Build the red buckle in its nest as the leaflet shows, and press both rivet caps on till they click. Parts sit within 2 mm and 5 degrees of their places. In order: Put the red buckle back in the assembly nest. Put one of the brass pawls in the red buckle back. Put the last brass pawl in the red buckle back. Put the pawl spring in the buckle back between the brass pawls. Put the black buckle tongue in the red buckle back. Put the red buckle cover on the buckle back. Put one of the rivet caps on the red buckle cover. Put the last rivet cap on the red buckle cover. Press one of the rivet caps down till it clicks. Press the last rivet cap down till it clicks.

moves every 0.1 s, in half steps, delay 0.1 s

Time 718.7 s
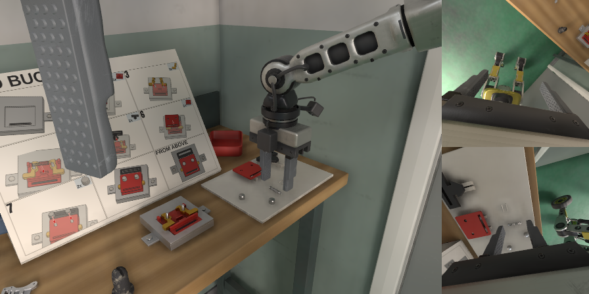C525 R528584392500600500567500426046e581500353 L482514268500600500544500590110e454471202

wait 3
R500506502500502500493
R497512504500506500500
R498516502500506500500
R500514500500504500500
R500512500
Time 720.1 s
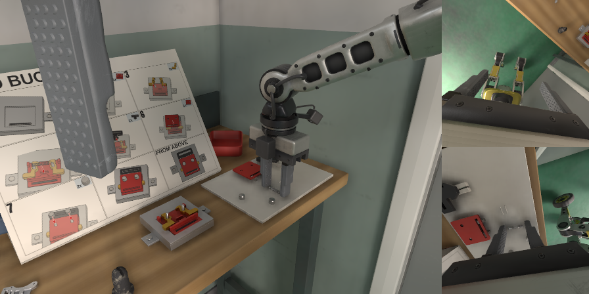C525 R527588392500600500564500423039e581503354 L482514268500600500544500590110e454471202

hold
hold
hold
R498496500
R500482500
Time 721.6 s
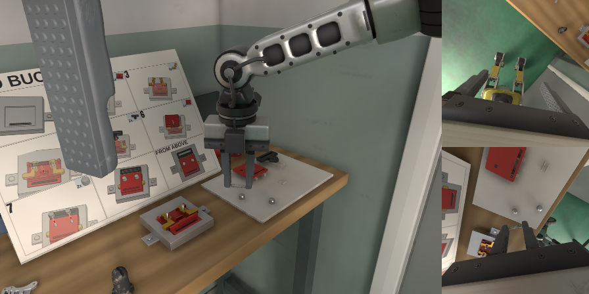C525 R505578380501600500600499491029e570498356 L482514268500600500544500590110e454471202

R407500448500404502500
R417500453500416502500
R431502462500432502500
R455508476500454502500
R476516488500476500500
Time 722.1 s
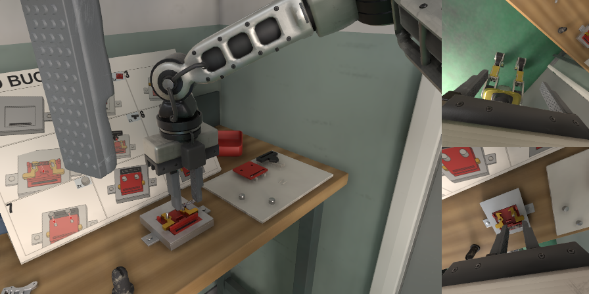C525 R484579367500600500578500562029e550494356 L482514268500600500544500590110e454471202

R490516496500490500500
R498512500
R500506500
hold
hold
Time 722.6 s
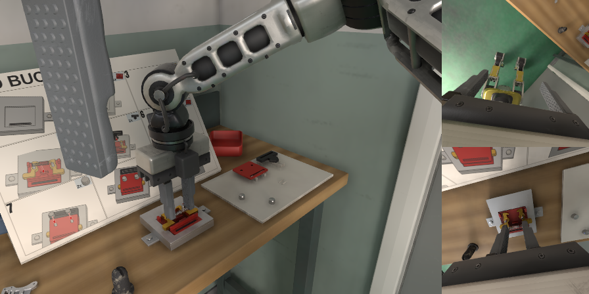C525 R482582366500600500573500568029e546495356 L482514268500600500544500590110e454471202

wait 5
R500504502
R500506502
R500508500
R500508500
R502508500
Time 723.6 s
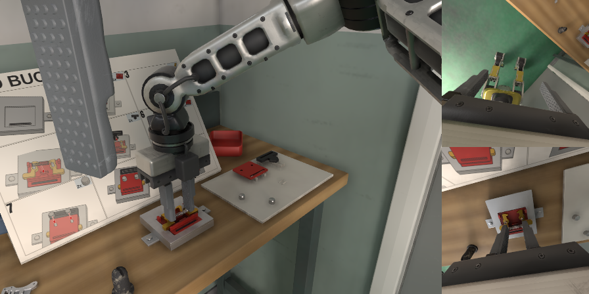C525 R482583366500600500573500568029e545495356 L482514268500600500544500590110e454471202

R502506500
hold
hold
hold
R500500500500502500523
hold
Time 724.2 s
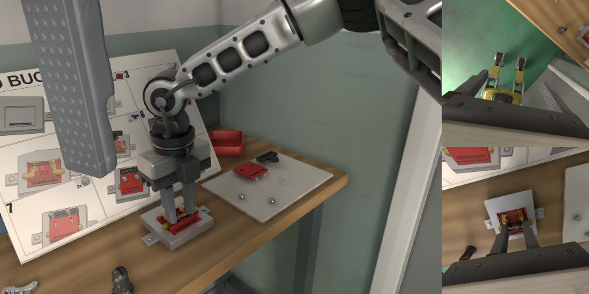C525 R482584366500600500573500568029e545496356 L482514268500600500544500590110e454471202

hold
hold
R498494500
R498482500
R502474502500498500500
R505472505500496500500
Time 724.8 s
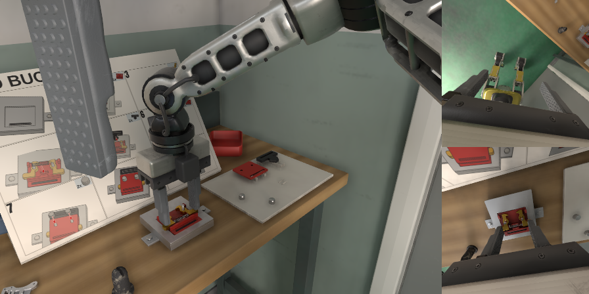C525 R482583366500600500574500567052e545495356 L482514268500600500544500590110e454471202

R514478515500488500500
R525490531500476500500
R542498552500460500500
R555502570500446500500
R564502580500438500500
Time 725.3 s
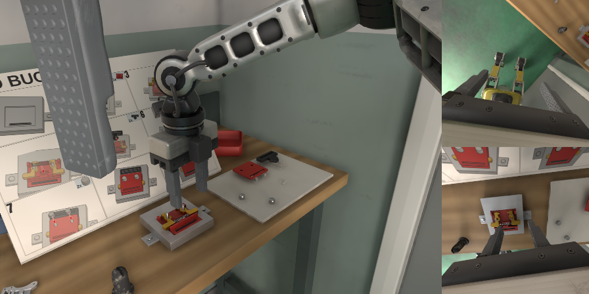C525 R487578373500600500561500580052e552496357 L482514268500600500544500590110e454471202

R569500583500436500500e553538511
R571500585500434500500e547538508
R569502585500432500500e536532504
R567502584500432500500e522526504
R569500585500434498500
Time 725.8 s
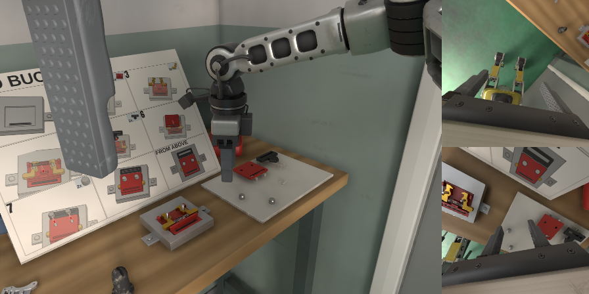C525 R505578395499600500506500600052e565505359 L482514268500600500544500590110e454471202

R569500585502434498500
R567500584502432500500
R562500577502438500500
R553502568500446500500
R540508549500460500500
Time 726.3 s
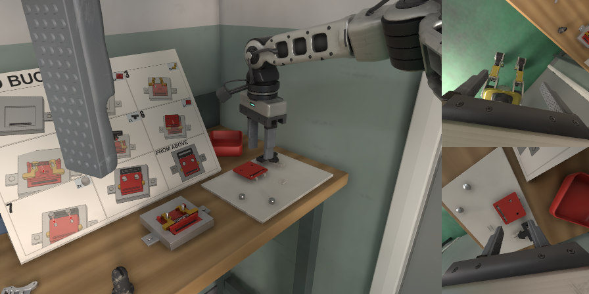C525 R523579417500600500449500586052e565509360 L482514268500600500544500590110e454471202

R523522530502476498500
R509526516502488498500e480506501
R503522505e484500501
R502512502e492500501
R500506500e498500500
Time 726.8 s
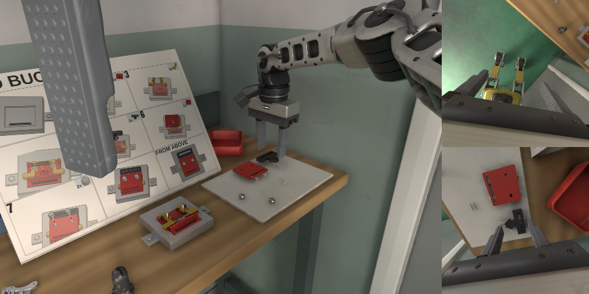C525 R529583425500600500432500573052e558512361 L482514268500600500544500590110e454471202

hold
hold
hold
hold
R498504498
R498506498
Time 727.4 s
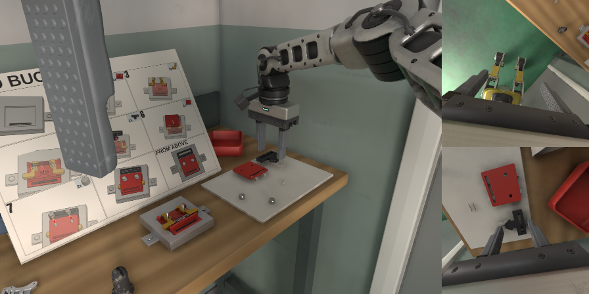C525 R529584425500600500432500574052e558512361 L482514268500600500544500590110e454471202

R498508498
R498510498
R498508500
R500504500
R500502500
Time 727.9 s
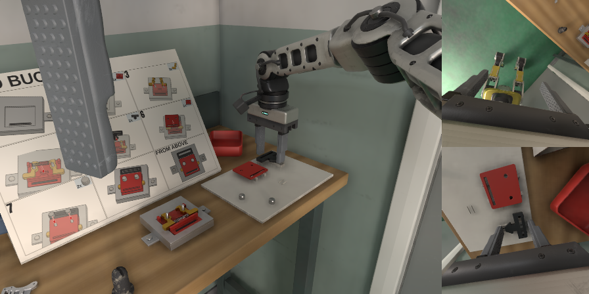C525 R529586425500600500432500574052e558513361 L482514268500600500544500590110e454471202

hold
hold
hold
R500500500500500500479
hold
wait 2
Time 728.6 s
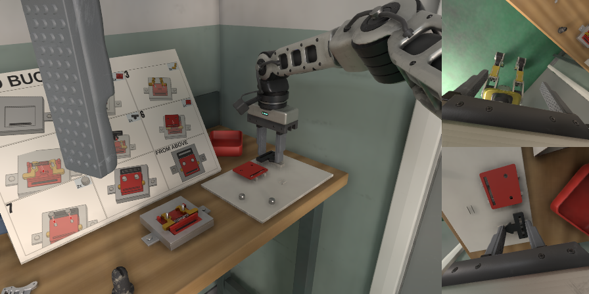C525 R529586424500600500432500574042e558513361 L482514268500600500544500590110e454471202

R500492500
R500478500
R498466498
R497462495
R488470486
R472486471
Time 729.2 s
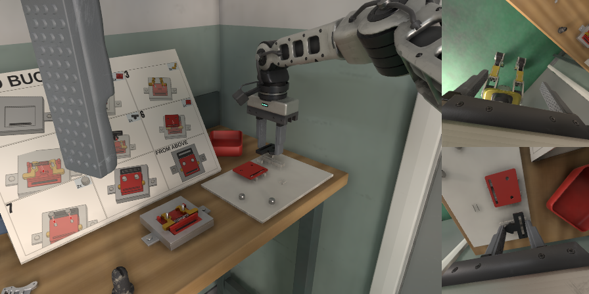C525 R528580424500600500432500574042e559510360 L482514268500600500544500590110e454471202

R453498455
R437500439
R427500429
R424500424
R424500424
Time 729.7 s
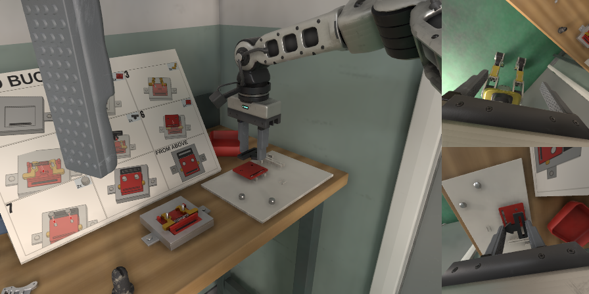C525 R515578411500600501432500574042e562504359 L482514268500600500544500590110e454471202

R424498424
R423498426
R424500424
R424500424
R423500426
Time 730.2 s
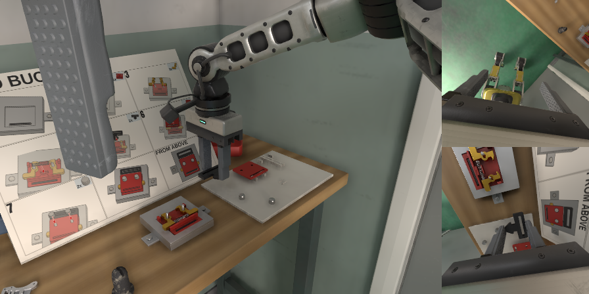C525 R495578391501600500432500574042e553497357 L482514268500600500544500590110e454471202

R430500431
R441500441
R457502456
R474508475
R488512490
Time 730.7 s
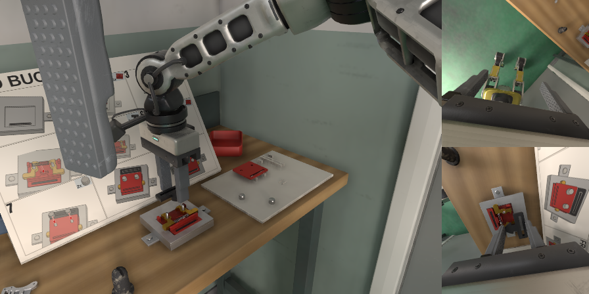C525 R478579374501600500432500574042e540493354 L482514268500600500544500590110e454471202

R496510497
hold
R500502500
hold
hold
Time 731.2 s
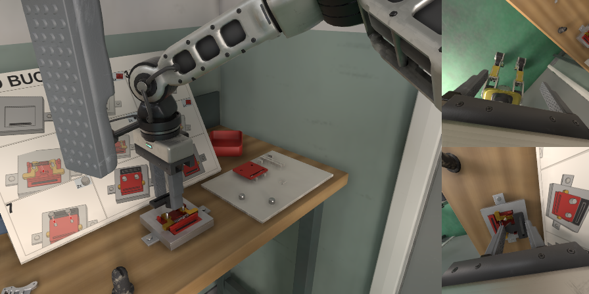C525 R476581372500600500432500574042e538494354 L482514268500600500544500590110e454471202

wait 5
R500502498
R500504498
R500508500
R500510500
R500512500
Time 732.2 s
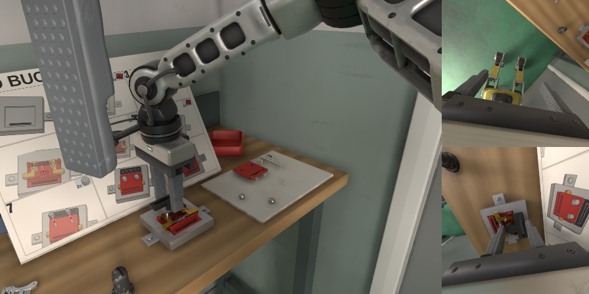C525 R476582372500600500432500574042e538494354 L482514268500600500544500590110e454471202

R500512500
R500510500
R500508500
hold
hold
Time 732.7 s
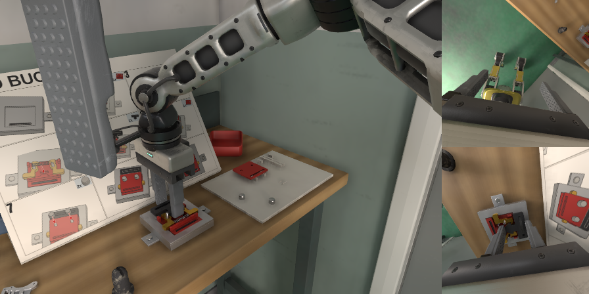C525 R476585372500600500432500574042e537495354 L482514268500600500544500590110e454471202

hold
R500498500500500500510
R500498500500500500505
R500500500
hold
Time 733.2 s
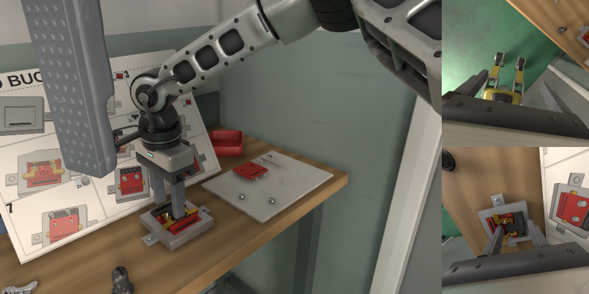C525 R476585372500600500432500574047e537495354 L482514268500600500544500590110e454471202

R500494500
R500482500
R502474502
R503472505
R516478515
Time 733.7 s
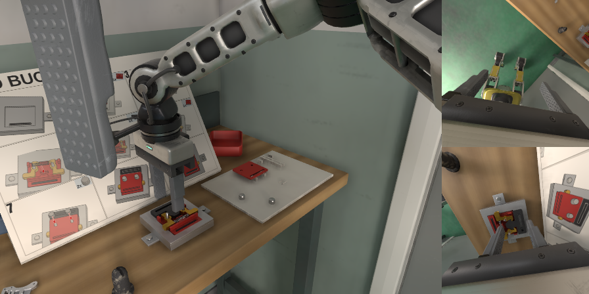C525 R476581372500600500432500574047e538494354 L482514268500600500544500590110e454471202

R531488530
R551498549
R566500566
R578502576
R582502581
